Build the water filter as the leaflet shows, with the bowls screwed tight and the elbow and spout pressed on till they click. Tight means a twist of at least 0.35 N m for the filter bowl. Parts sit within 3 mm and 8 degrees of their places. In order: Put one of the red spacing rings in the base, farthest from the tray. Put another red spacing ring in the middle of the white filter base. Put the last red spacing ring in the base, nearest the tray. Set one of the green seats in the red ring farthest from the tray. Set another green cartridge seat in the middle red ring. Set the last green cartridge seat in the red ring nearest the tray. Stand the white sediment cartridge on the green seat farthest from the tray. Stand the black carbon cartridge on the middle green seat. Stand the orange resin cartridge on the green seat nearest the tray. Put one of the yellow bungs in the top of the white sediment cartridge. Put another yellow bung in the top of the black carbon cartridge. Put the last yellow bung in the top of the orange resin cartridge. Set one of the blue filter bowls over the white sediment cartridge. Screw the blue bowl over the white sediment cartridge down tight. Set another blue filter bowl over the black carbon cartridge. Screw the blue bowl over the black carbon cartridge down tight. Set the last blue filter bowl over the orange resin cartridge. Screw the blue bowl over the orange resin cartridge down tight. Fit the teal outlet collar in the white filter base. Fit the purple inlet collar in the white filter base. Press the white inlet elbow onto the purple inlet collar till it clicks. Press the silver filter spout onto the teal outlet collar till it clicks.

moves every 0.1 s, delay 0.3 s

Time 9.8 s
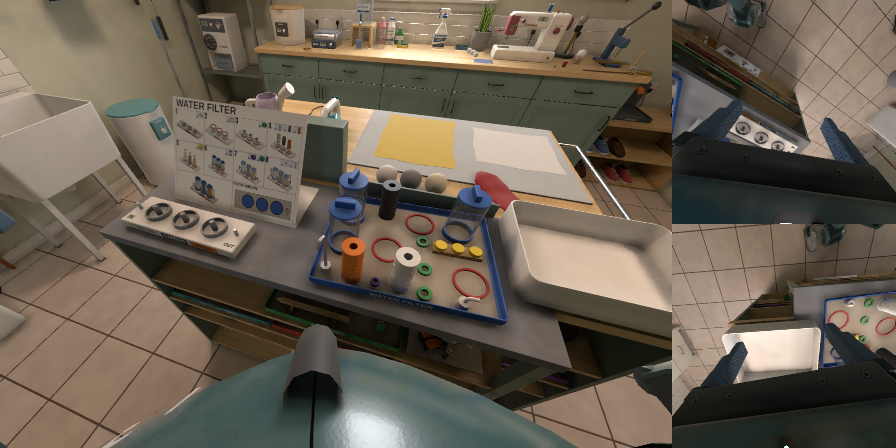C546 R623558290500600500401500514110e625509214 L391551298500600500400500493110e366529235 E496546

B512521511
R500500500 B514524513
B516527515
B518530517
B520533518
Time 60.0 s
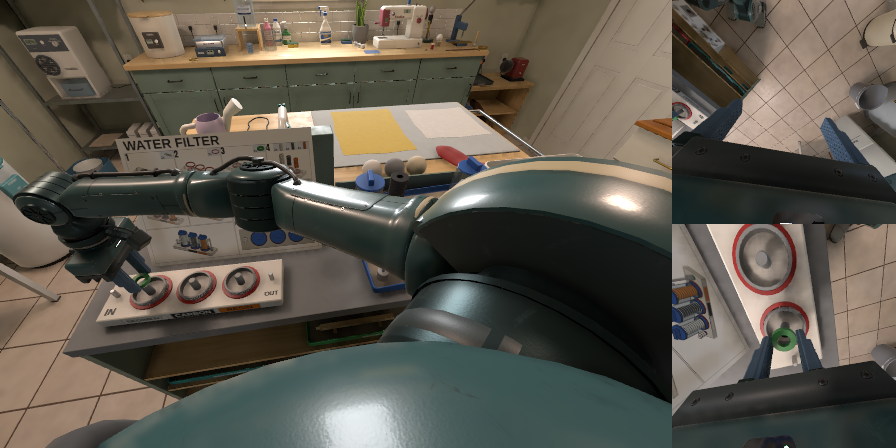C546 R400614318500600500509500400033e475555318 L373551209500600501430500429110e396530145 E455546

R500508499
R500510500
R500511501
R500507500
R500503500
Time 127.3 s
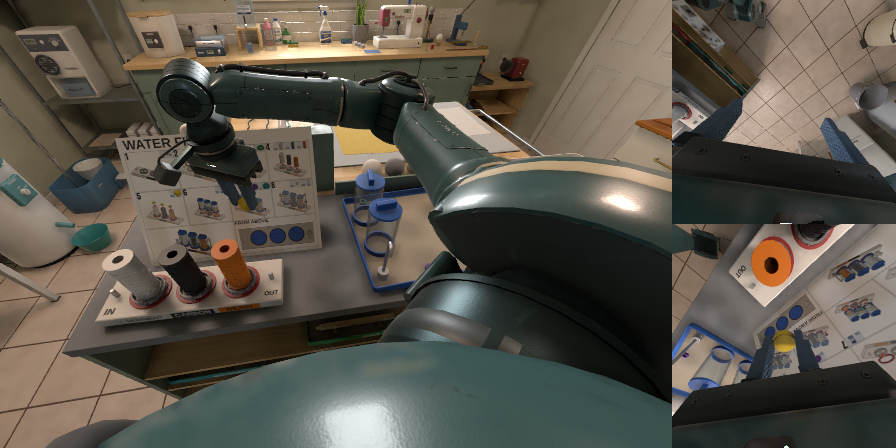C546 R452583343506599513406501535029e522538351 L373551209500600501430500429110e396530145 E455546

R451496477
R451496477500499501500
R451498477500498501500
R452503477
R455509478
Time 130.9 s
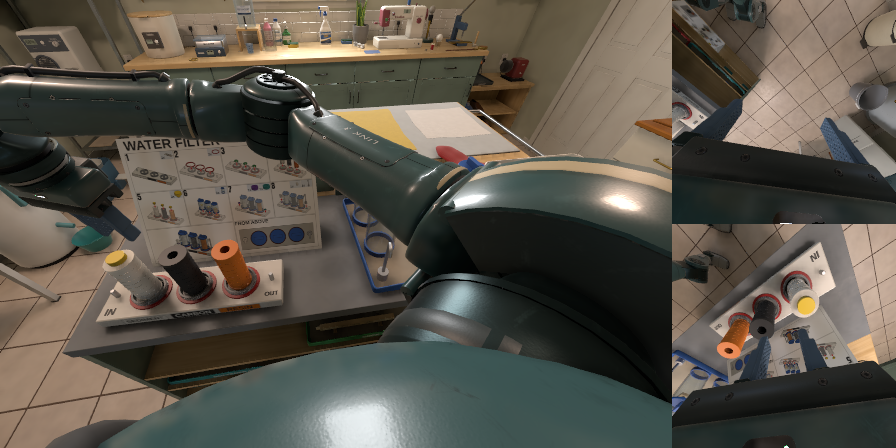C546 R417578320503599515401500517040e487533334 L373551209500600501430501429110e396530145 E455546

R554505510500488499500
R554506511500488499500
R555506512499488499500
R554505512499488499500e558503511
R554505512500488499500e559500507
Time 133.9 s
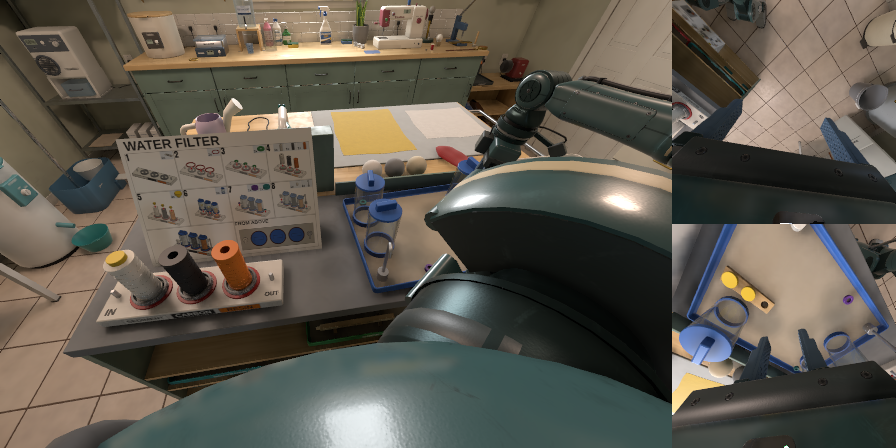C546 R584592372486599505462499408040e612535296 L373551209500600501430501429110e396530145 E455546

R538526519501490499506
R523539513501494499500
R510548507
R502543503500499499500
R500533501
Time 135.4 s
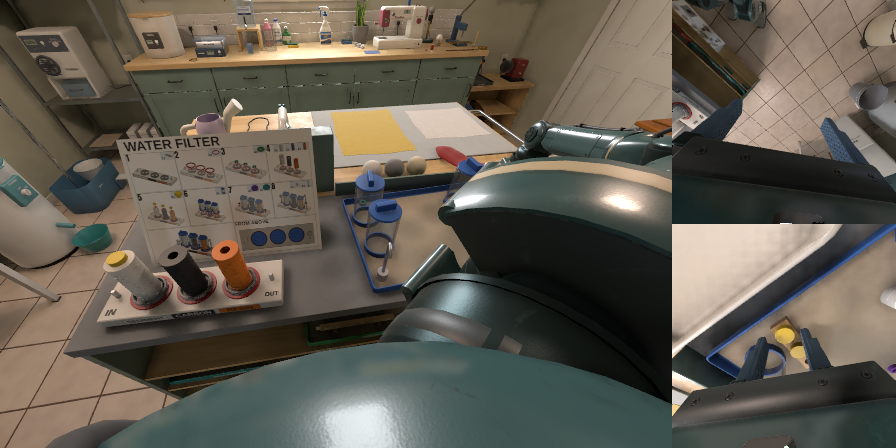C546 R608621384487599501483499401046e605541313 L373552209500600501430500429110e396530145 E455546

R500502500
hold
hold
R500500499500500500494
hold
R500500500500500500494
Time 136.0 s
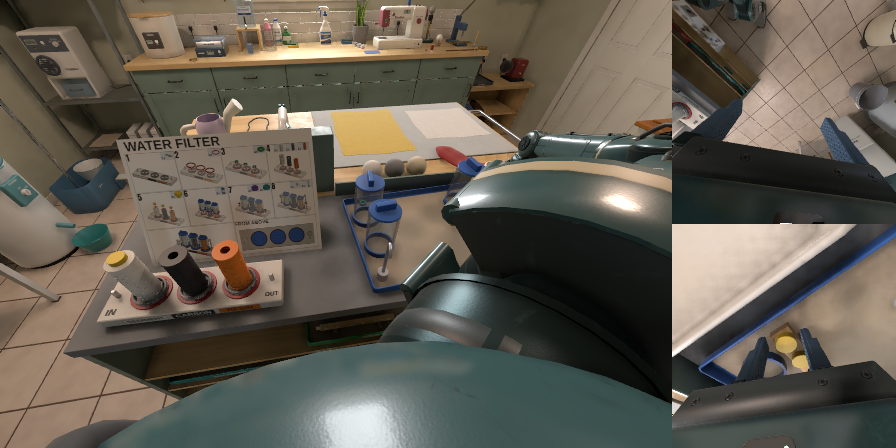C546 R608626384487599501483499401046e603542315 L373552209500600501430500429110e396530145 E455546

hold
R500500500500500500494
hold
R500500500500500500494
hold
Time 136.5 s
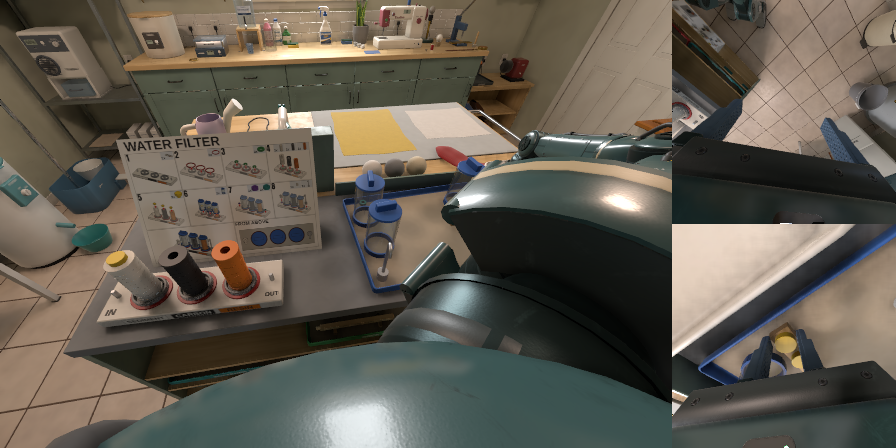C546 R608626384487599501483499401034e603542315 L373552209500600501430500429110e396530145 E455546

hold
hold
R500500500500500500504
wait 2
R500488500
R500474500
R498460498
R494452494
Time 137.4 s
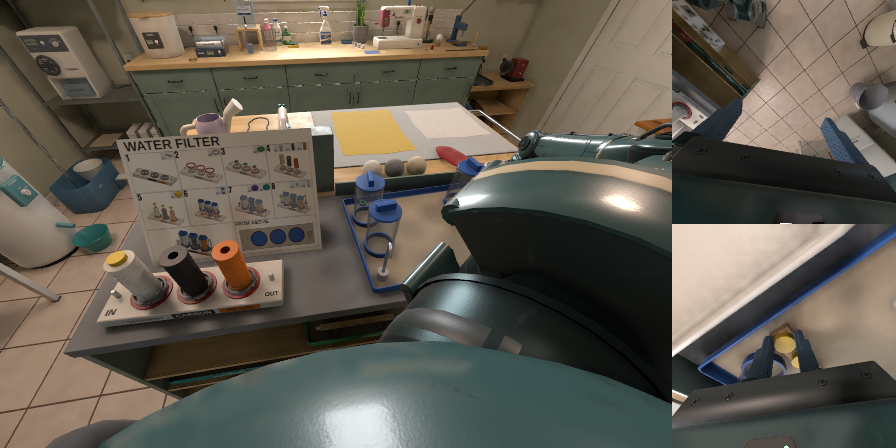C546 R608626384487599501483499401029e603542315 L373552209500600501430500429110e396530145 E455546

R486451488e512493478
R478457482e511495475
R469468476
R462478472
R457487470
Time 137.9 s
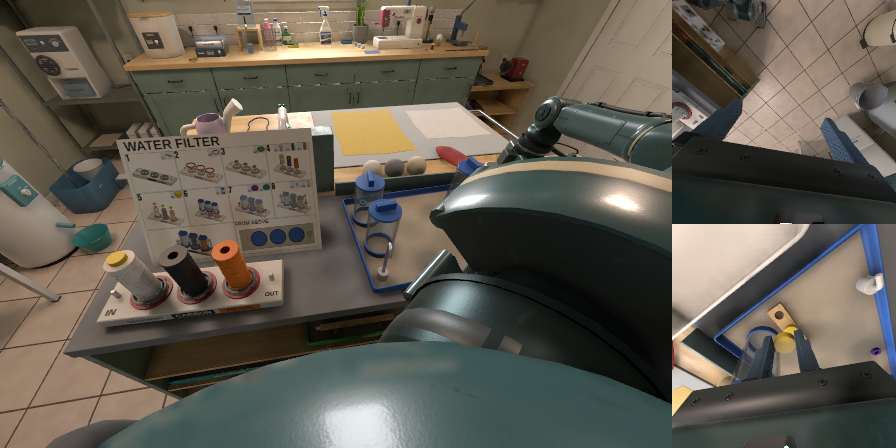C546 R605605382488599502483500402029e608538306 L373552209500600501430500429110e396530145 E455546

R455493470
R453496470e504501484
R453496471
R452496472
R451496472
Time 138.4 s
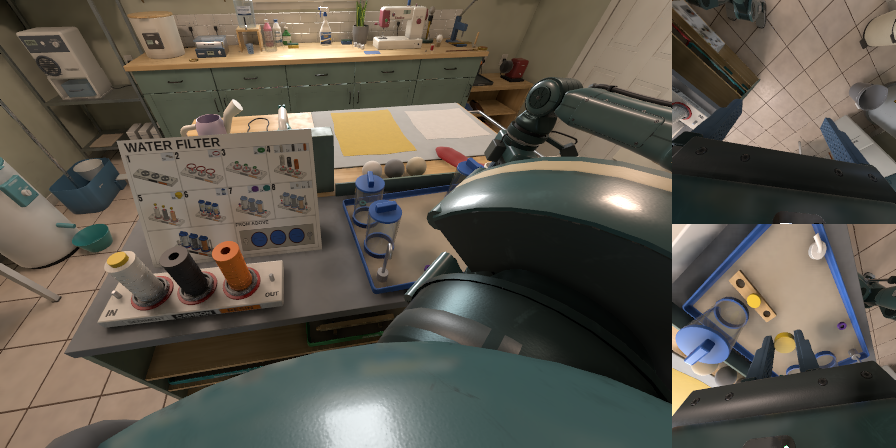C546 R583594366488599503482500402029e613536292 L373552209500600501430500429110e396530145 E455546

R451496473e498500506
R451496475e497503512
R451497476e496502517
R449496477499500501500e493499525
R450496478e489500532
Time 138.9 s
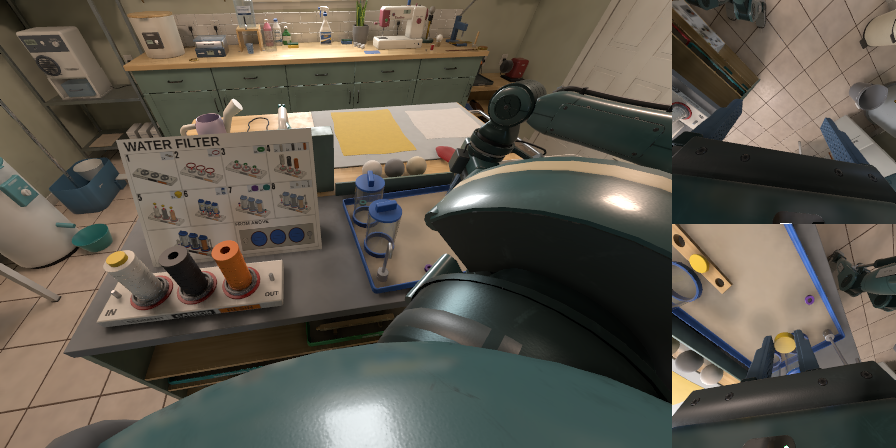C546 R560591352488599503482501402029e613534291 L373552209500600501430500429110e396530145 E455546

R450496479499499501500e485503538
R450496481e479505544
R449496482
R448495483
R448495483
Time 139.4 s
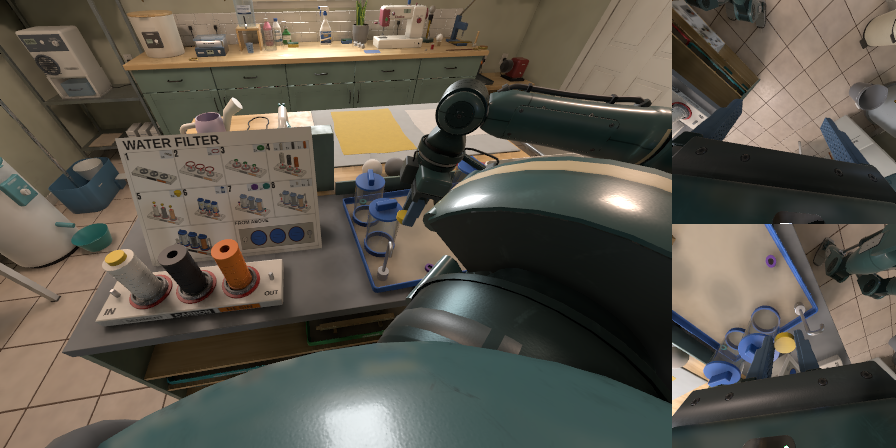C546 R533588340487599502483500402029e608535306 L373551209500600501430500429110e396530145 E455546

R449496485
R448496486
R448495487
R448495489500500500500e437502534
R447495490e436499527
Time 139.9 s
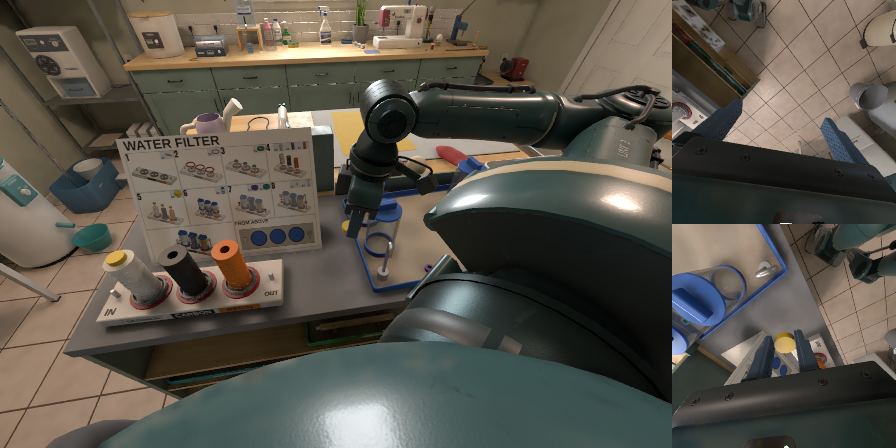C546 R505586331486599503483500401029e588537333 L373551209500600501430500429110e396530145 E455546

R448496491500500500500
R447496492
R447495493
R446495494
R446495495
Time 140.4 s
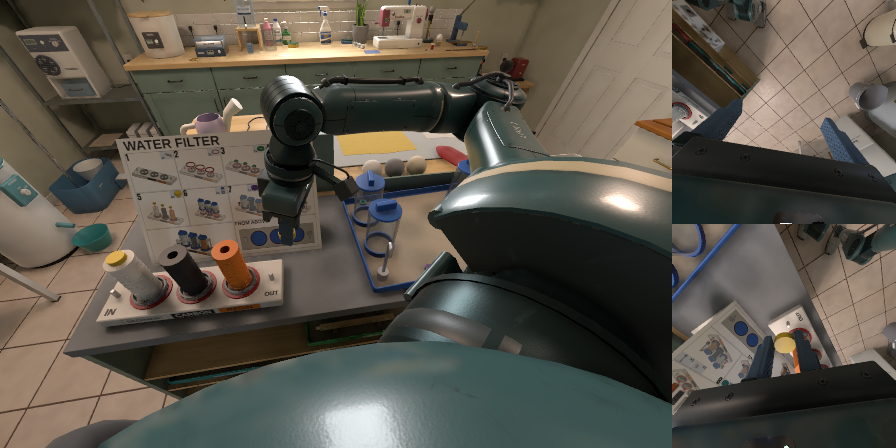C546 R474584324487599502483500402029e547539351 L373551209500600501430500429110e396530145 E455546

R446496497
R447498498e452495490
R448502499e455496488
R450507500e458500486
R463516501
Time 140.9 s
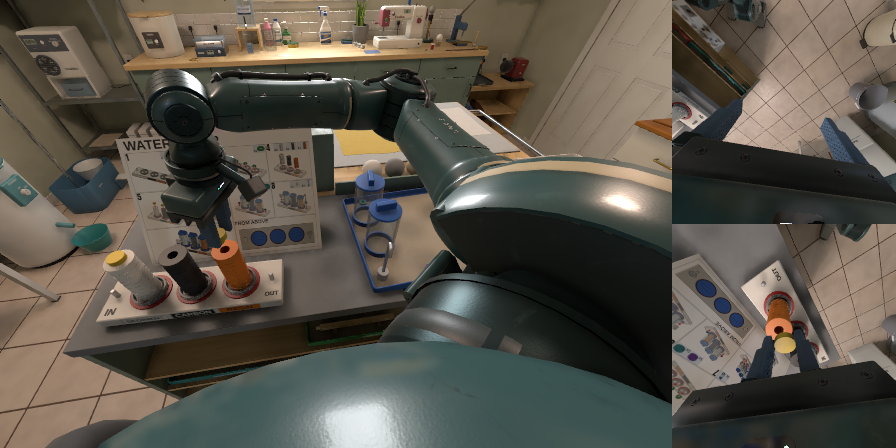C546 R448582321487599502483500402029e523538351 L373551209500600501430500429110e396530145 E455546

R479520502
R491514502
R498505501
hold
hold
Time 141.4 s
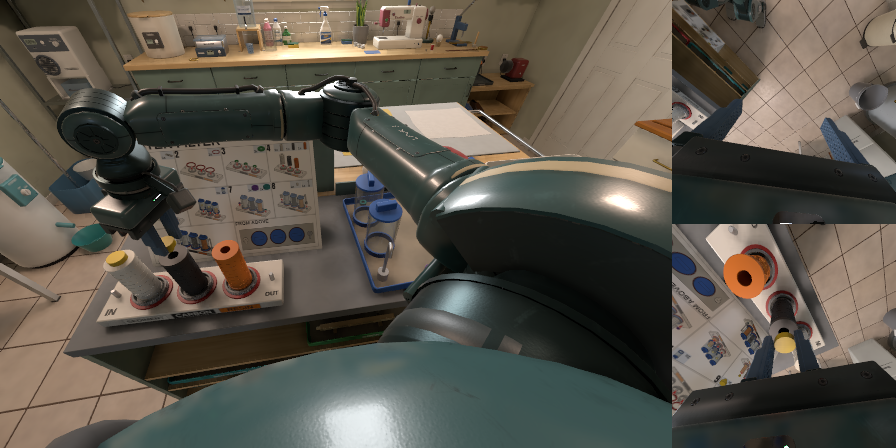C546 R426587320487599502483500402029e504539345 L373552209500600501430500429110e396530145 E455546

R500503501
R500506501
R500508501
R500507501501500500500
R500508501
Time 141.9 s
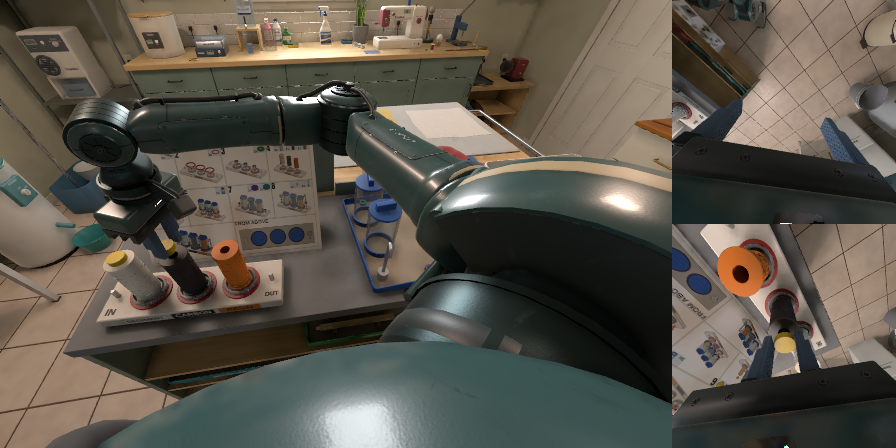C546 R425590321486599502483500401029e503541344 L373551209500600501430500429110e396530145 E455546

R500509500
R500507500
hold
hold
R500500500500500500511
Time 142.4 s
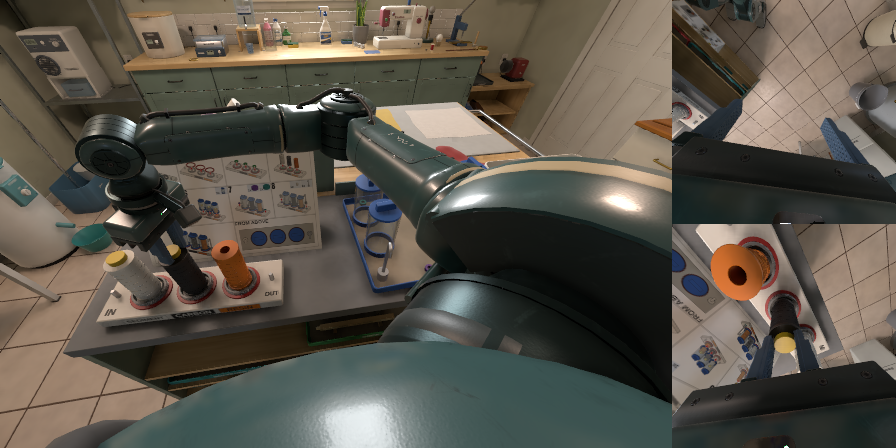C546 R425594321486599503483501401029e504543344 L373551209500600501430500429110e396530145 E455546

hold
hold
hold
R500499500
R500496500
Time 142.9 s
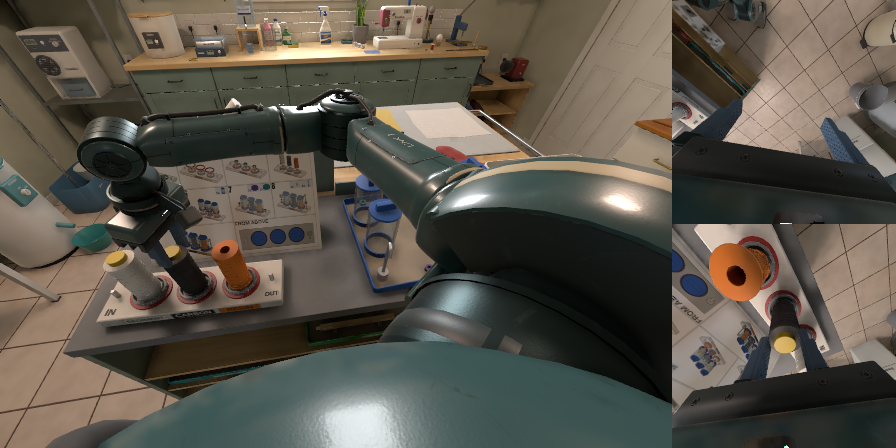C546 R425594321486599503483501401040e504543344 L373551209500600501430500429110e396530145 E455546

R500491500
R501482500
R503473500
R509463502499498499500
R518458505500495499506e512478505
R531466510500492499500e527481510
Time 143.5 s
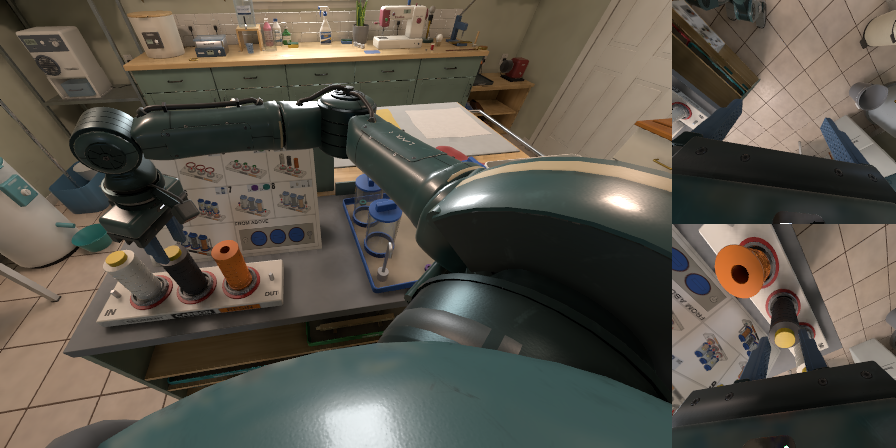C546 R425590321486599503483501401040e504541344 L373551209500600501430500429110e396530145 E455546

R542478514500490498500
R548492516499489497500
R550503517499488497500
R550509517500488497500
R550510517500488496500
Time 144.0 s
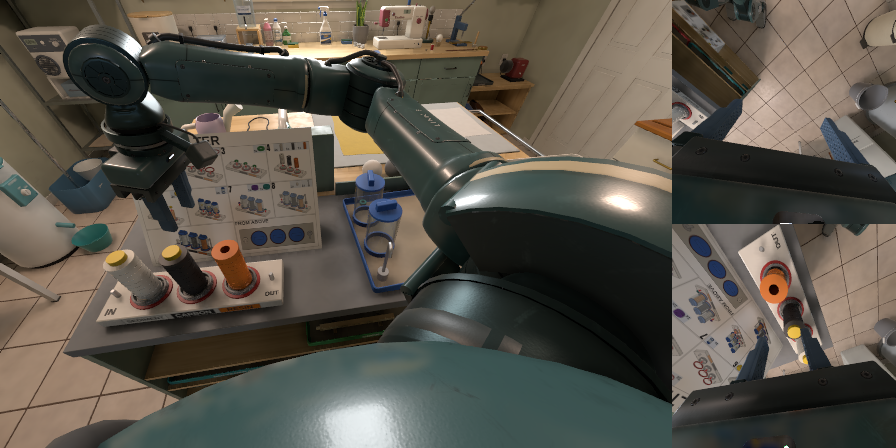C546 R438572325488599502493501400046e514532349 L373551209500600501430501429110e396530145 E455546

R551510517500488496500
R550510517501488497500
R550510516501488497500
R550510517500489497500
R550509517500489497500
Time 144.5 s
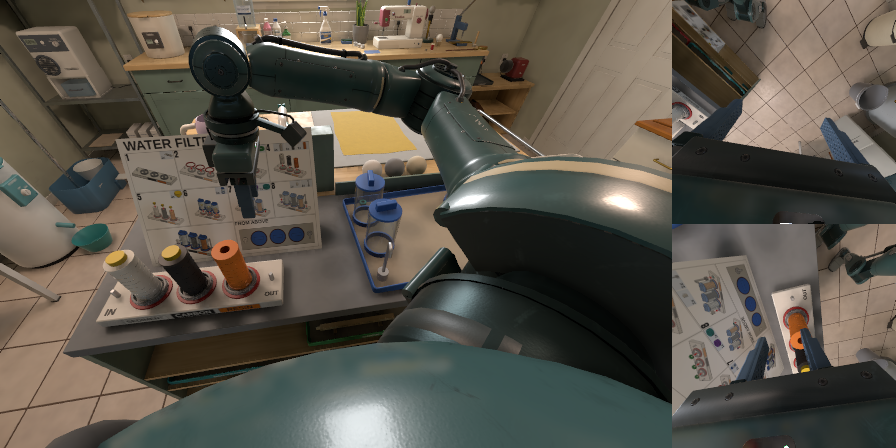C546 R465575335493600499516500401046e540536352 L373551209500600501430501429110e396530145 E455546

R550509517501488497500
R549509517502488498500
R549510517501488498500
R549510518501488497500
R550510518502488497500
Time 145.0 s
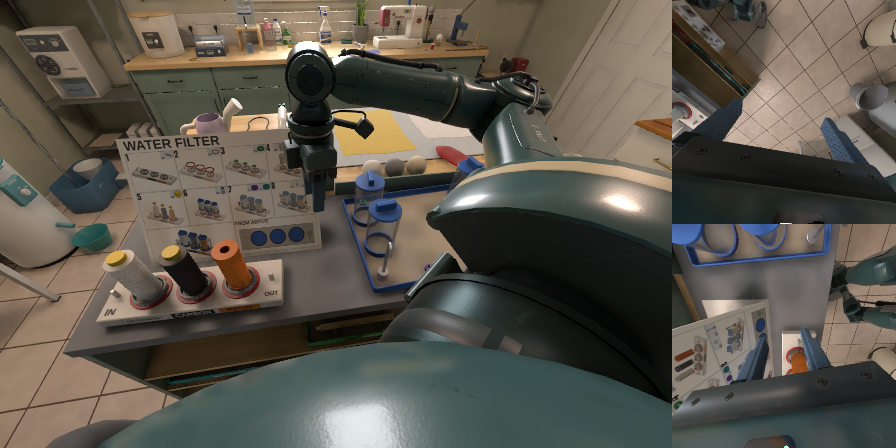C546 R492580344498600499537500407046e567539346 L373551209500600501430501429110e396530145 E455546

R549509517502488498500
R550509517502488498500
R549509518502488498500e529497470
R549509518502488497500e525500471
R549509518502488498500
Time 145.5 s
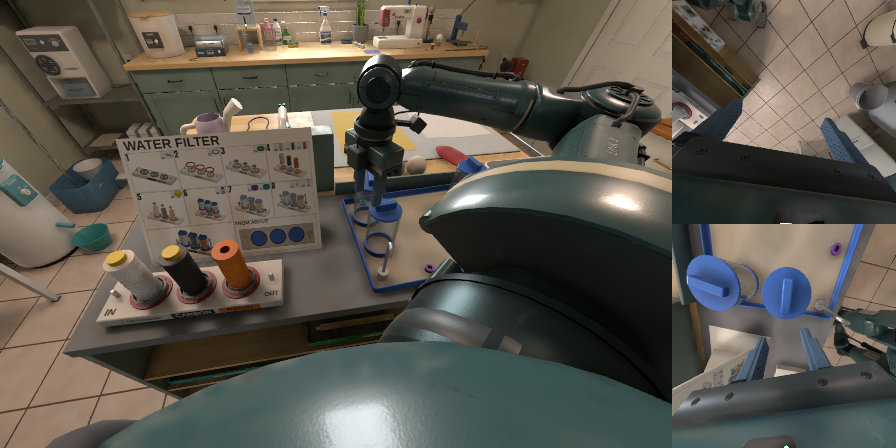C546 R519585354502600502557500418046e590537331 L373551209500600501430501429110e396530145 E455546

R550509518503488498500
R550509518503488498500
R549509518503488498500
R549510518503488498500
R549509518503488498500e509498480
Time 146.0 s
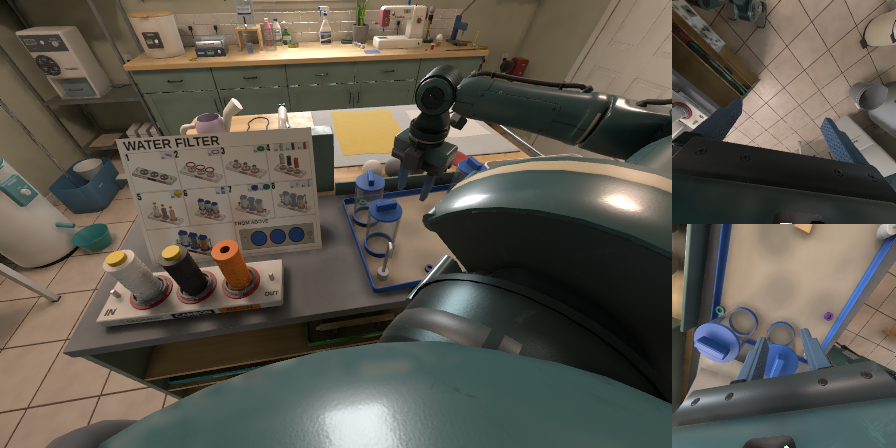C546 R546590364505600506574500433046e604535315 L373551209500600501430501429110e396530145 E455546

R549509518503488498500e507502484
R548511518503489499500
R547516517503489499500
R544522516503489498500
R536531514502491498500
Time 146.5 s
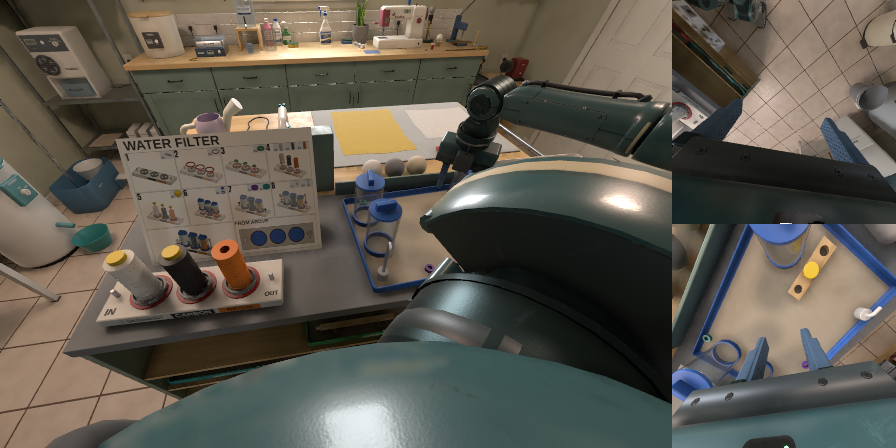C546 R573595373506599511587500451046e609534303 L373551209500600501430501429110e396530145 E455546

R528538511502493499500
R517537507e498508506
R507529503501498500500
R501516502
hold
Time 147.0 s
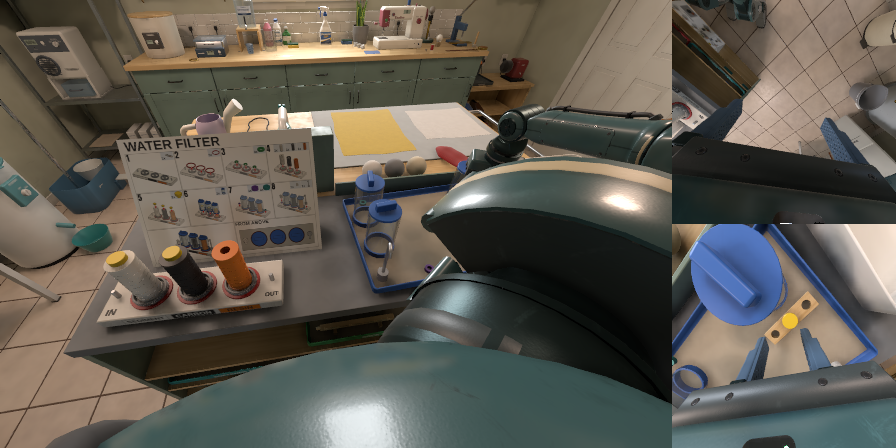C546 R596612382505599516595500468046e609536303 L373552209500600501430501429110e396530145 E455546

hold
R500500499
hold
hold
R499505500500500499500
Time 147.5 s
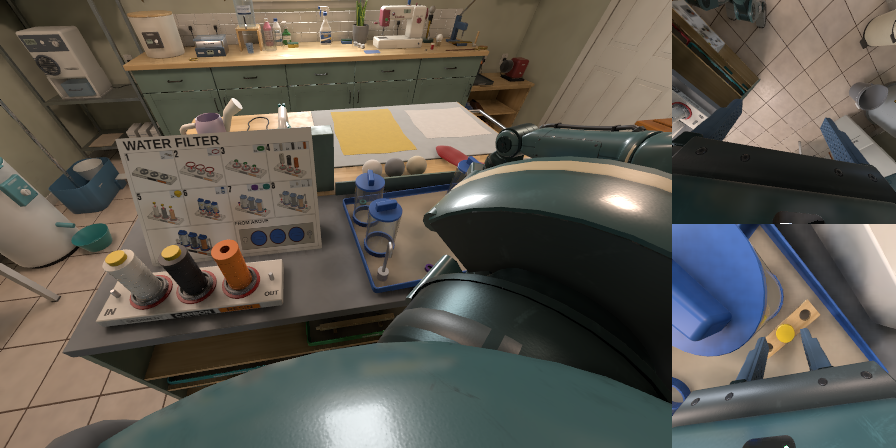C546 R596617382505599517595500470046e609537304 L373551209500600501430500429110e396530145 E455546

R499511500499500499500
R500517500499500499500
R500519500
R500514500
R500506500
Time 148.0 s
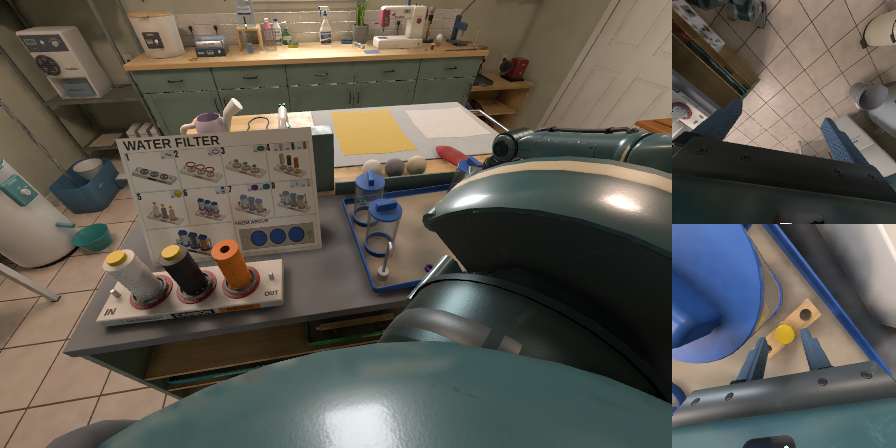C546 R596621382506599516595499470046e608537305 L373551209500600501430500429110e396530145 E455546

hold
hold
R500500500500500500494
hold
hold
R500500500500500500494
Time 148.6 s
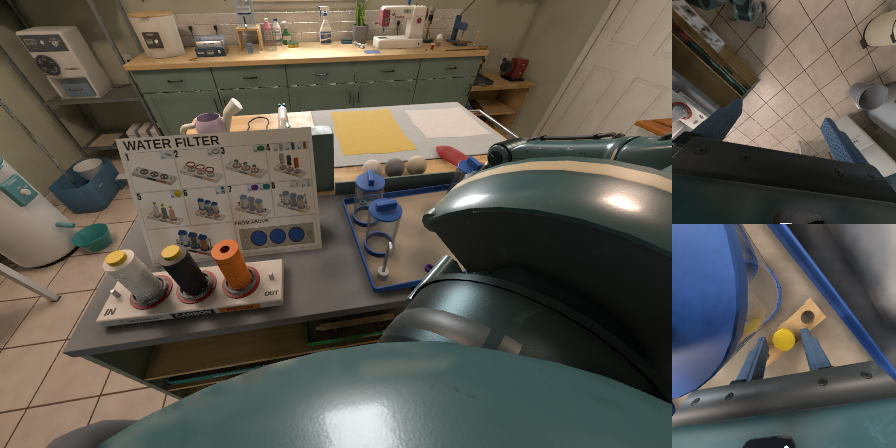C546 R596626382506599516595499470046e607537308 L373551209500600501430500429110e396530145 E455546

hold
R500500500500500500494
hold
R500500500500500500494
hold
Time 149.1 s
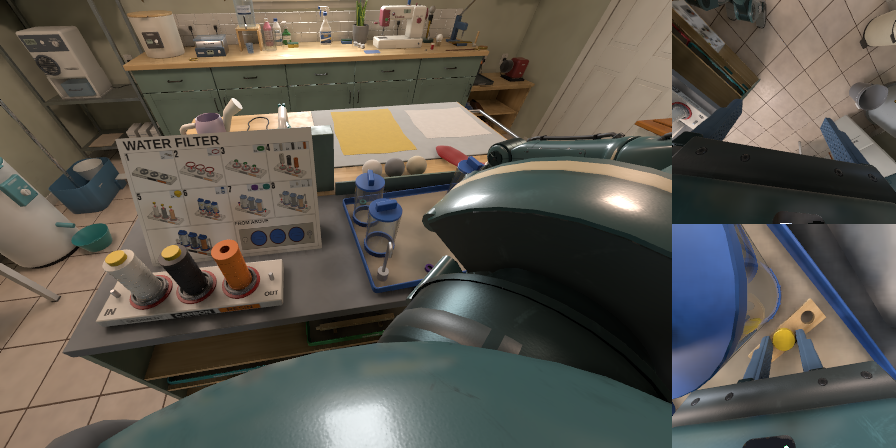C546 R596626382506599516595499470029e607537308 L373551209500600501430500429110e396530145 E455546

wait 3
R500488500
R499473500
R498459499
R496451499e505495487
R488450498e504496489
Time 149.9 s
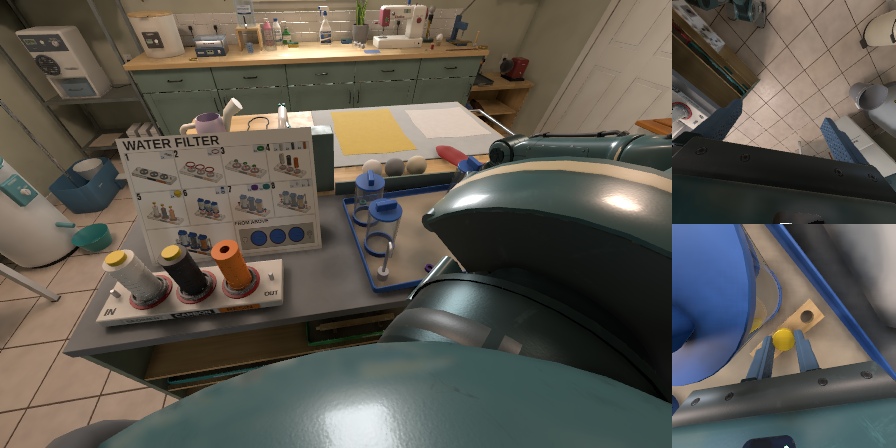C546 R596620382506599516595499469029e608536306 L373551209500600501430500429110e396530145 E455546

R477454496e502496494
R466463494e500498500
R456472492
R450483491
R448491490
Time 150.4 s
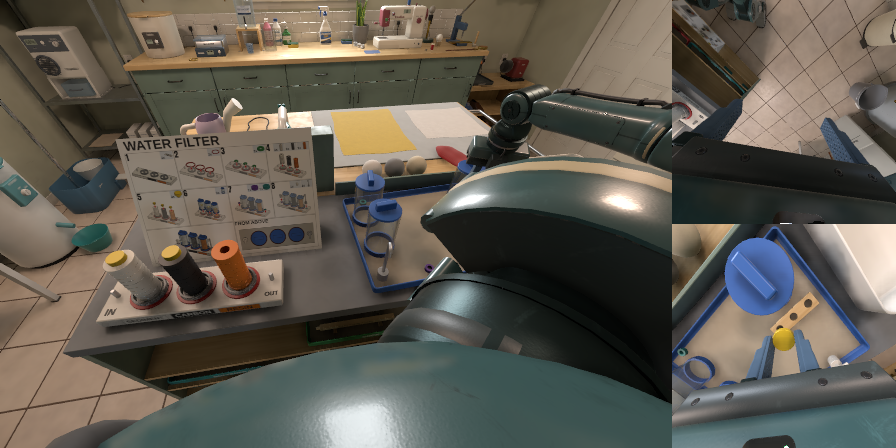C546 R589597381507598516595499469029e610534301 L373551209500600501430500429110e396530145 E455546

R447494488499500501500
R447495487
R447496487e488506524
R447496486
R448496485
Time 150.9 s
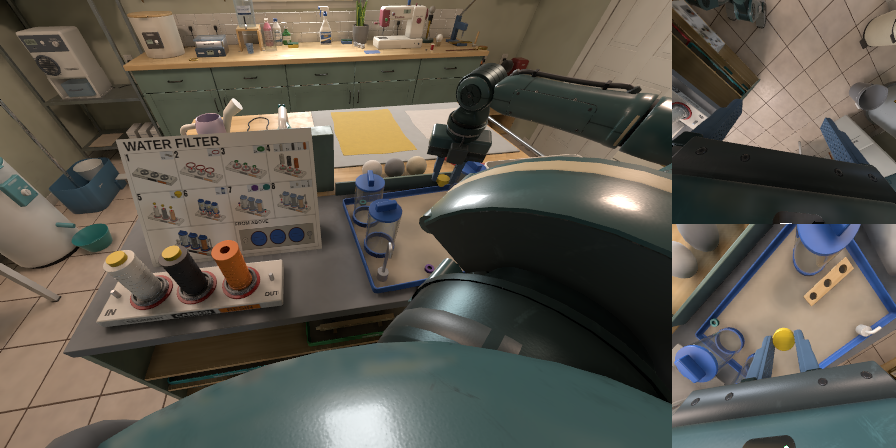C546 R562590375506599516595499469029e607534307 L373552209500600501430500429110e396530145 E455546

R449496484
R449495483
R449495483
R449496482
R449496481
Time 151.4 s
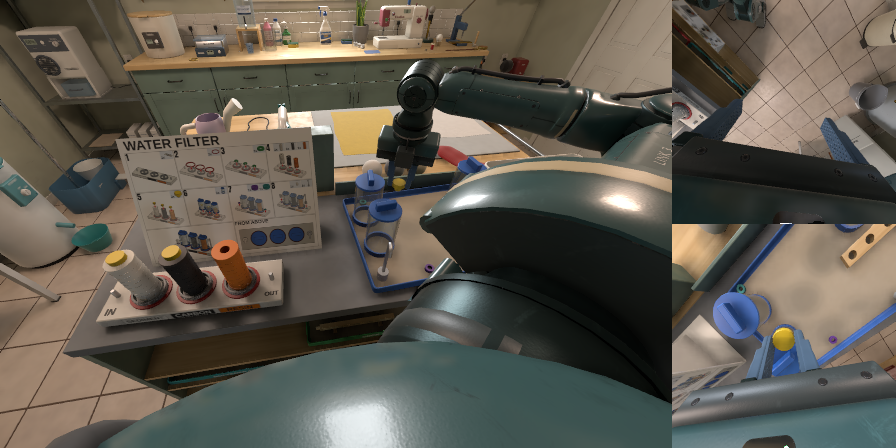C546 R533587367506598516595499469029e599536322 L373551209500600501430500429110e396530145 E455546

R450495480
R450495479e456503529
R451495478500499500500e453501526
R451496478e449500523
R452496477
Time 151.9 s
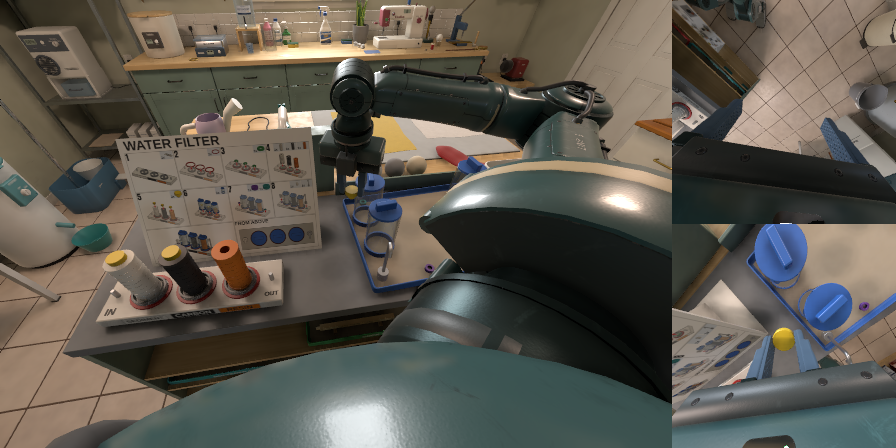C546 R506585356506598516595500469029e580539339 L373551209500600501430500429110e396530145 E455546

R452495476
R452495476
R452496475e444494507
R452496474e446488501
R452497473e447482497
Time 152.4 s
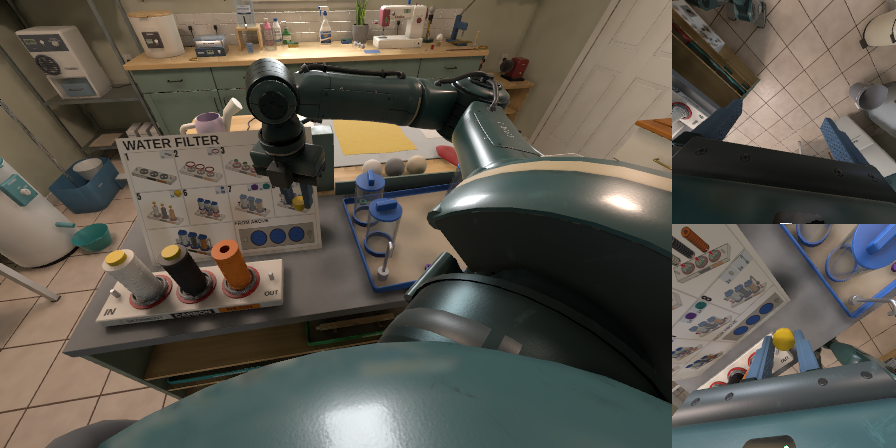C546 R479582343505598517595500470029e552539351 L373551209500600501430500429110e396530145 E455546

R454502473e449484493
R457508474e454494491
R469516481
R482521489
R493515495
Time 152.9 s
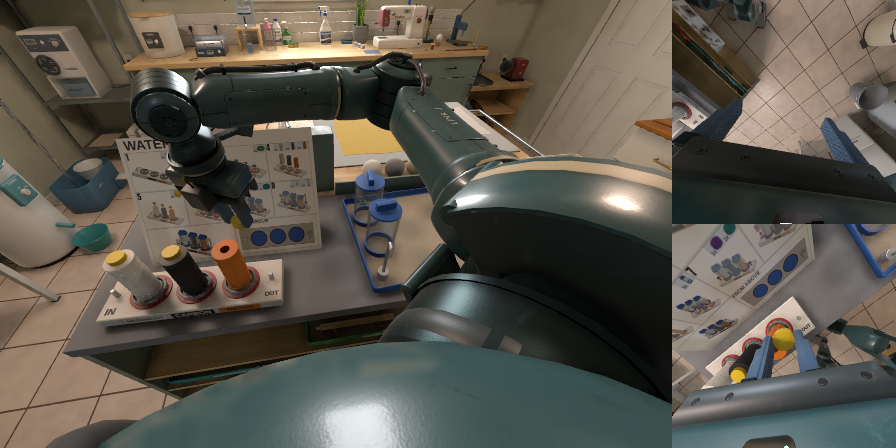C546 R454582329506598517595500470029e522533351 L373551209500600501430500429110e396530145 E455546

R499505499500500500500
hold
hold
hold
hold
hold
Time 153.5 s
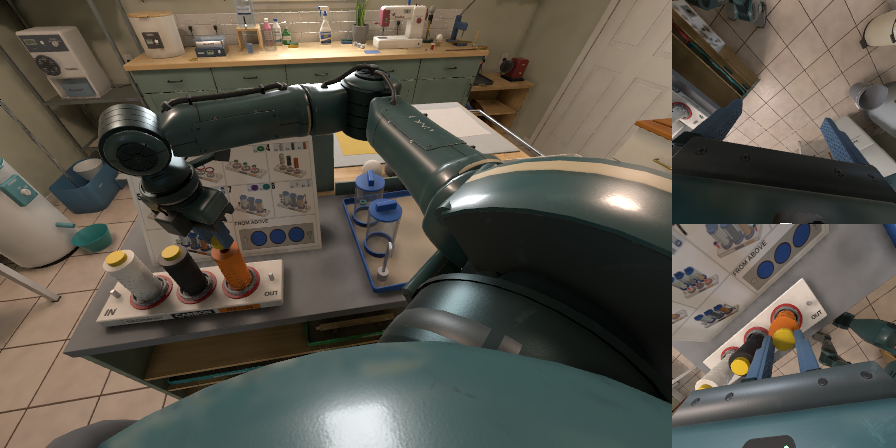C546 R447589324505598517595500470029e512536348 L373551209500600501430500429110e396530145 E455546

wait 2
R500502501
R500505501
R500507501
R500507501
R500508500
R500509500
R500506500
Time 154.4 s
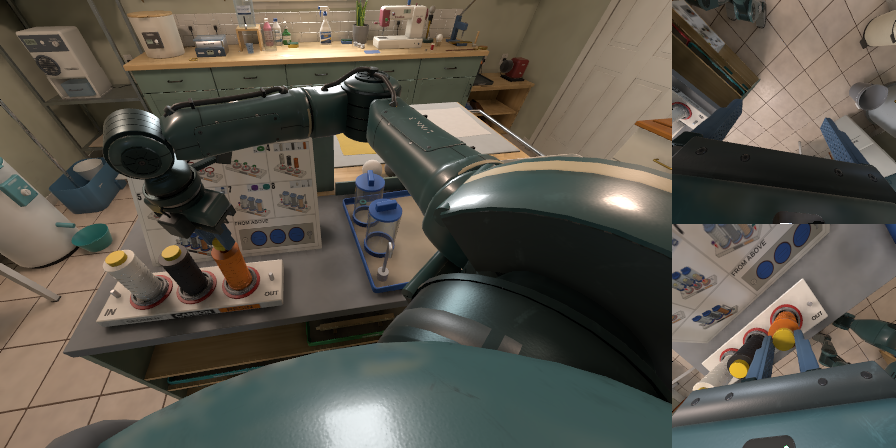C546 R447590325505598517595500470029e512537348 L373551209500600501430500429110e396530145 E455546

hold
R500500500
hold
R500500500500500500511
hold
hold
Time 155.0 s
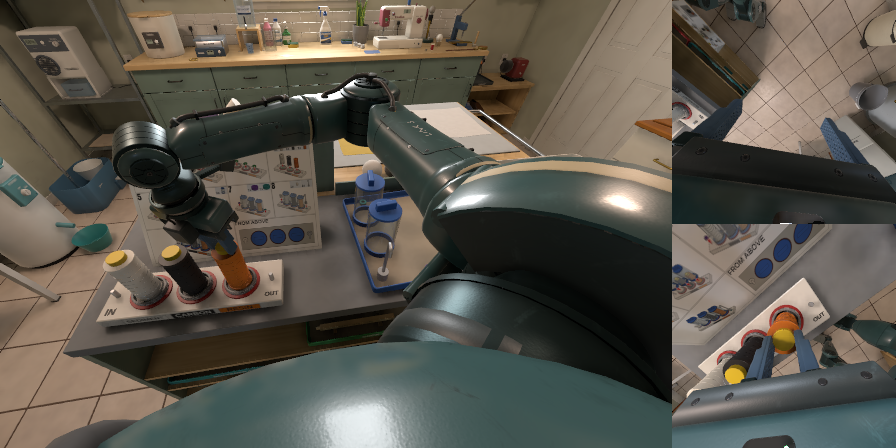C546 R447594325505598516595500470029e512538348 L373551209500600501430500429110e396530145 E455546

hold
hold
R500496500
R500491500
R500483500
R502475500500501500500
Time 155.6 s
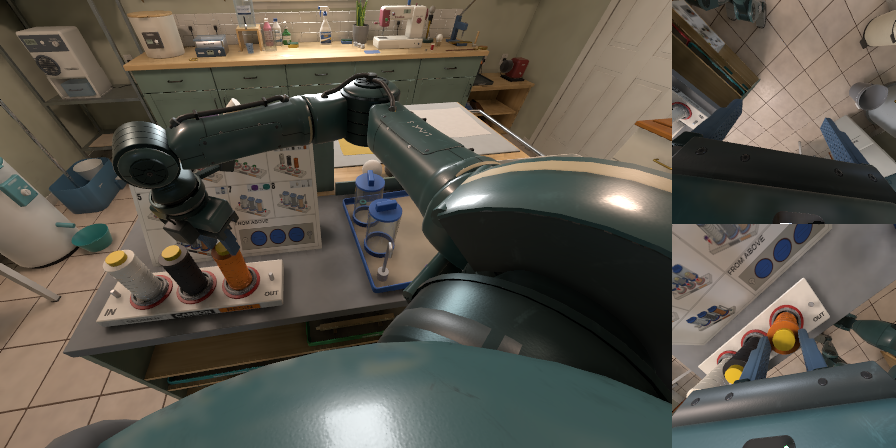C546 R447594325505598516595500470040e512538348 L373551209500600501430500429110e396530145 E455546

R513469504499505500500
R525470509498509500494
R537482514498514501500
R544497516498517501495e546499508
R546505517497517501500e552503506
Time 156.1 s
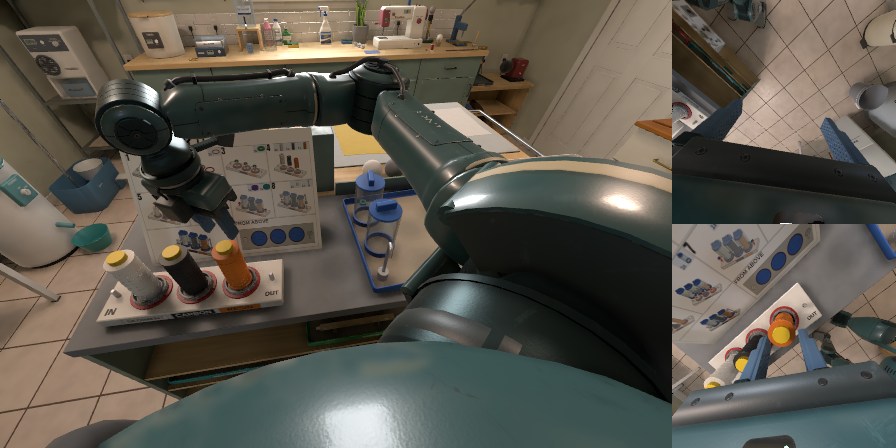C546 R451581326506599515594500465039e515534349 L373551209500600501430501429110e396530145 E455546

R545506517497517501500e552504502
R546507517498517501500
R546507517498517502500
R545506517498517502500
R545506517498517502500
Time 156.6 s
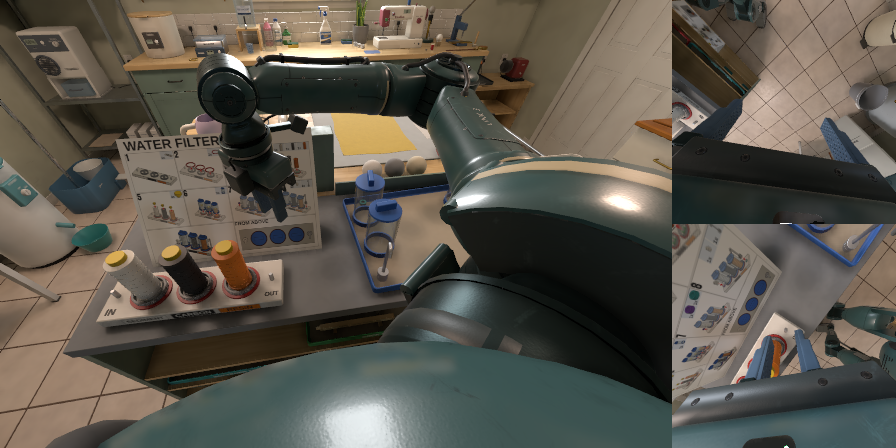C546 R474580335507599509578500438030e539533352 L373551209500600501430501429110e396530145 E455546

R545506518498517502500
R545506518498518502500
R545507517498518502500
R545507517499517502500
R545506518499517502500
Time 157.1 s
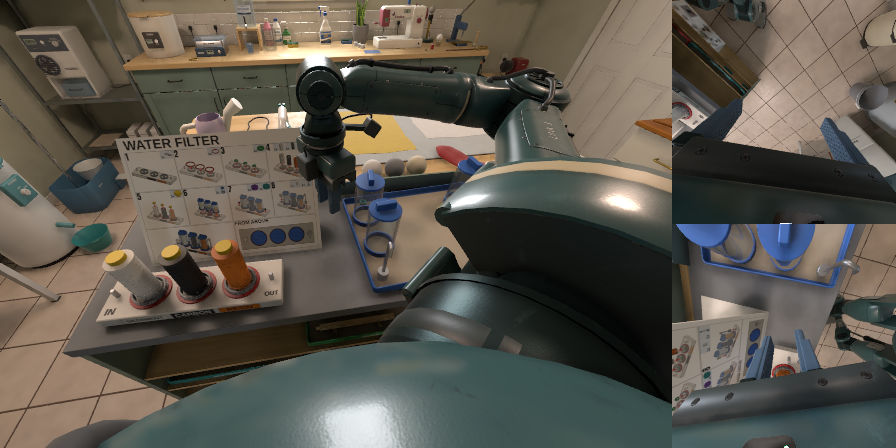C546 R499583345505600504555500416030e569537345 L373551209500600501430501429110e396530145 E455546

R544505518499517502500
R537505515499514502500
R528504511500510501500
R514502505500505501500
R504501502500502500500
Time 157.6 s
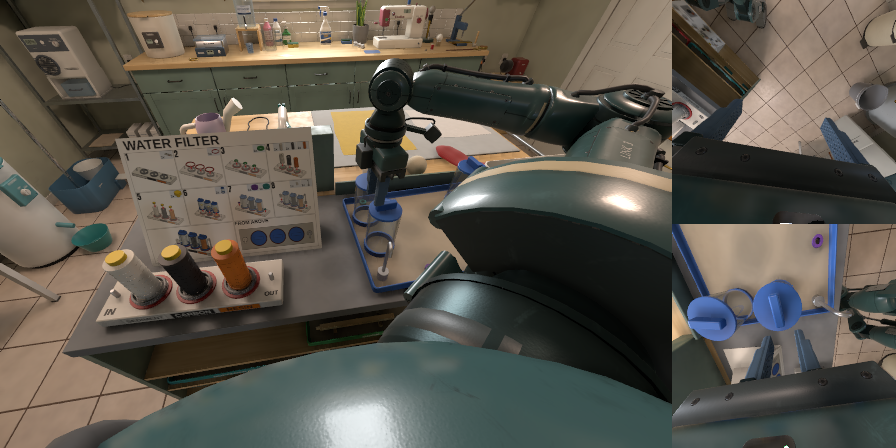C546 R523587354501600500525500403030e592537330 L373551209500600501430501429110e396530145 E455546

hold
hold
R500505500500501499500
R500511500
R500517501500501499500
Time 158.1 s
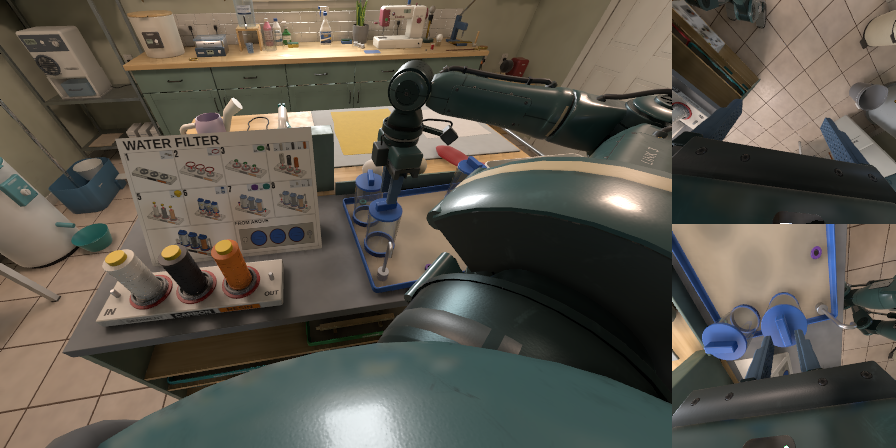C546 R528588357500600500518500402030e597537324 L373551209500600501430501429110e396530145 E455546

R500519501
R500514500
R500507500
hold
hold
